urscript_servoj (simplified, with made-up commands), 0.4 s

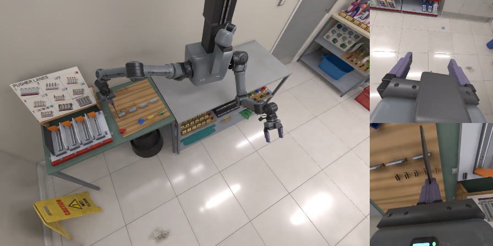R joints -29 125 -107 85 54 34 -76, -30 -780 999, -1 0 -100, 17 -99 -1, 3. L joints 33 2 -9 105 20 -86 -11, 675 220 1087, 78 0 -62, 0 -100 0, 94. Torso joints 398. Base. Camera 891 -546 2075, -46 20 -87, 34 94 4
right: servoj([-0.5034, 2.1865, -1.8705, 1.4773, 0.9350, 0.5938, -1.3258])
right: rq_move(247)
left: servoj([0.5759, 0.0317, -0.1611, 1.8360, 0.3472, -1.5079, -0.1851])
left: rq_move(0)
set_torso([0.398])
set_base([0.000, 0.000, 0.0000])

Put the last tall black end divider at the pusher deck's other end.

right: servoj([-0.4447, 2.0917, -1.7161, 1.1572, 0.8413, 0.7739, -1.1440])
right: rq_move(255)
left: servoj([0.5745, 0.0307, -0.1605, 1.8376, 0.3471, -1.5082, -0.1857])
